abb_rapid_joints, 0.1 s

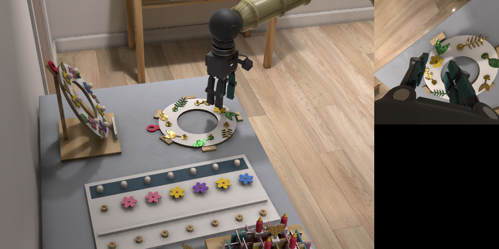R joints 128 70 50 113 99 82 -111, 647 -439 62, 0 -1 -100, 52 86 -1, 47. Torso joints 500. Camera 617 842 961, 8 -78 -62, -99 -11 1
MoveAbsJ [128.1,69.6,49.7,112.7,99.5,81.8,-111.0], vmax, fine, tool0;
g_MoveTo 46.7;
Set_torso [500.1];

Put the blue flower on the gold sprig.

MoveAbsJ [130.2,68.5,50.4,113.7,101.6,83.4,-101.8], vmax, fine, tool0;
